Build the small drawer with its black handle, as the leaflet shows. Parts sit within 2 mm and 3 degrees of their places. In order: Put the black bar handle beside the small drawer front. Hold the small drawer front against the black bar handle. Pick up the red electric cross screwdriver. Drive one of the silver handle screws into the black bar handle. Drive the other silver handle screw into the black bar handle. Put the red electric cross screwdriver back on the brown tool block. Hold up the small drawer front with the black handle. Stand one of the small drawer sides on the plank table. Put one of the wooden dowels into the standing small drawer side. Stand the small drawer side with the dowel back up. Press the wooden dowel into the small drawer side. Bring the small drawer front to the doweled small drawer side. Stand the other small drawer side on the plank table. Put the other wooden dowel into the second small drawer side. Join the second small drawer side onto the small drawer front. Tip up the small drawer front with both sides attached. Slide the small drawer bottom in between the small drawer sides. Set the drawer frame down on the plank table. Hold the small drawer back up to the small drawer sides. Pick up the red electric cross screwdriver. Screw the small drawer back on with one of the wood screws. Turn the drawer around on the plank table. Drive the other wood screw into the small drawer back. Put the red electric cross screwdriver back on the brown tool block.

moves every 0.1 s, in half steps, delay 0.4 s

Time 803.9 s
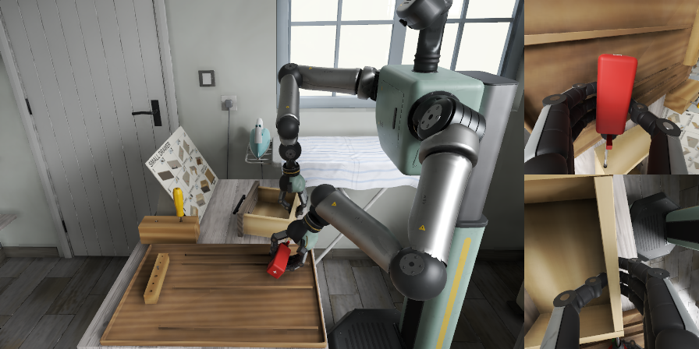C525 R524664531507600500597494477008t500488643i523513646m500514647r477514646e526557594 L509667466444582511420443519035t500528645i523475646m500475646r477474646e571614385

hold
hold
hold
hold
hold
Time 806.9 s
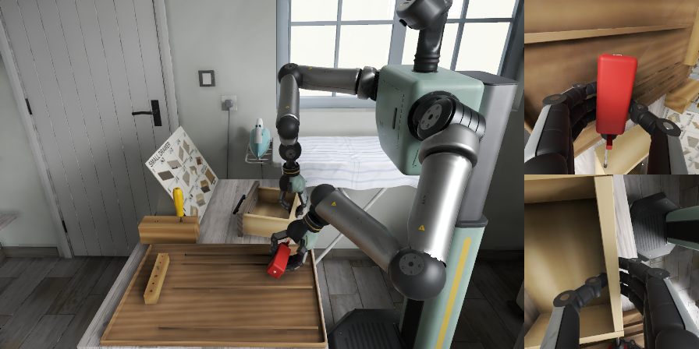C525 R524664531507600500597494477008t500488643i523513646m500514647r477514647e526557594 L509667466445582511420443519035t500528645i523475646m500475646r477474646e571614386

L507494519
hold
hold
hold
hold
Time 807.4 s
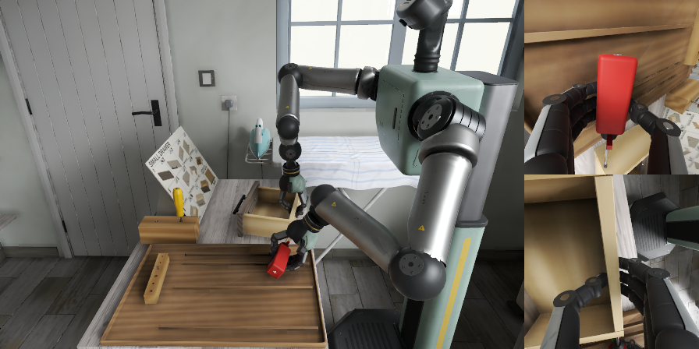C525 R524664531507600500597494477008t500488643i523513646m500514647r477514647e526557594 L509667467445582511420443519035t500528645i523475646m500475646r477474646e571614386

hold
hold
hold
L508496521
hold
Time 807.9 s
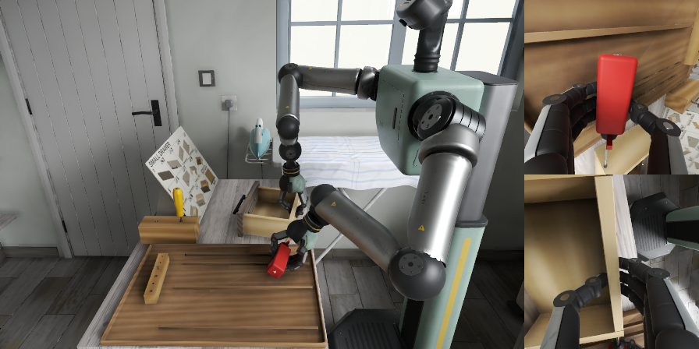C525 R524664531507600500597494477008t500488643i523513646m500514647r477514647e526557594 L509667467445582511420443519035t500528645i523475646m500475646r477474646e571614386

hold
hold
hold
hold
hold
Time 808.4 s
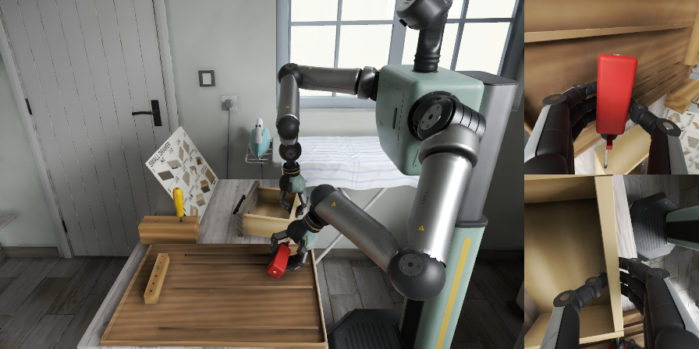C525 R524664531507600500597494477008t500488643i523513646m500514647r477514647e526557594 L509667467445582511420443519035t500528645i523475646m500475646r477474646e571614386

hold
hold
hold
hold
hold
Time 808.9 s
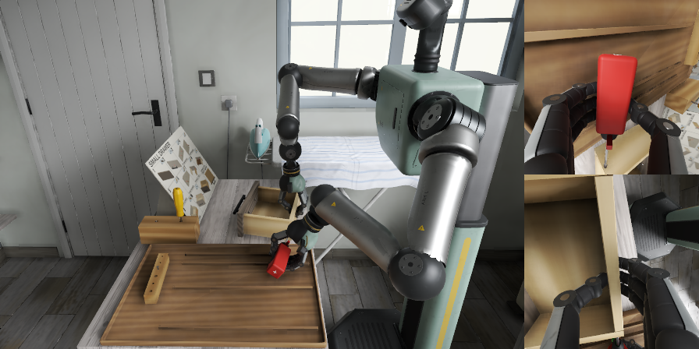C525 R524664531507600500597494477008t500488643i523514646m500514647r477514647e526557594 L509667467445582511420443519035t500528645i523475646m500475646r477474646e571614386

hold
hold
hold
hold
hold
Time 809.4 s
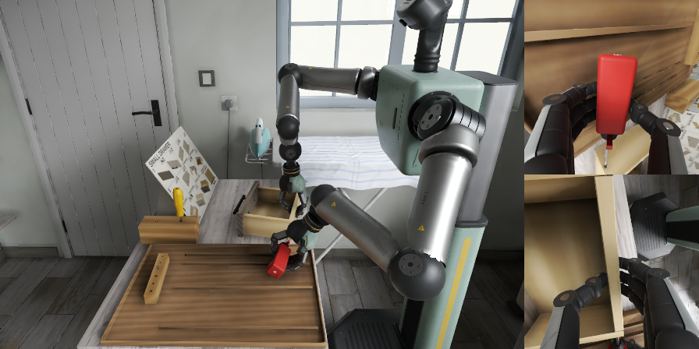C525 R524664531507600500597494477008t500488643i523514646m500514647r477514647e526557594 L509667467445582511420443519035t500528645i523475646m500475646r477474646e571614386

hold
hold
hold
hold
hold
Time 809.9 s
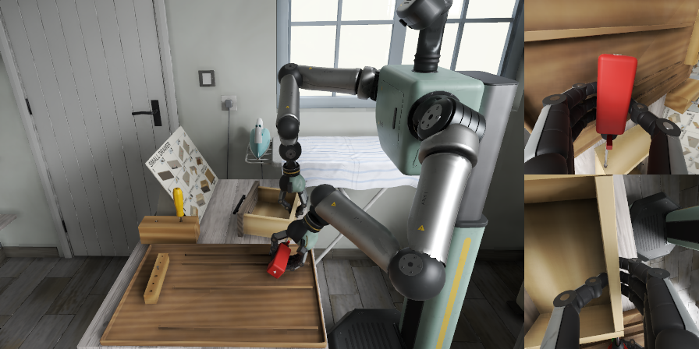C525 R524664531507600500597494477008t500488643i523514646m500514647r477514647e526557594 L509667467445583511420444519035t500528645i523475646m500475646r477474646e571614386

hold
hold
hold
hold
hold
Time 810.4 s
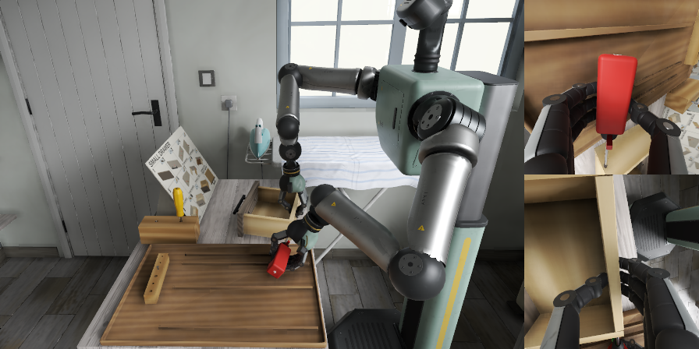C525 R524664531507600500597494477008t500488643i523514646m500514647r477514647e526557594 L509667467445583511420444519035t500528645i523475646m500475646r477474646e571614386

hold
hold
hold
hold
hold
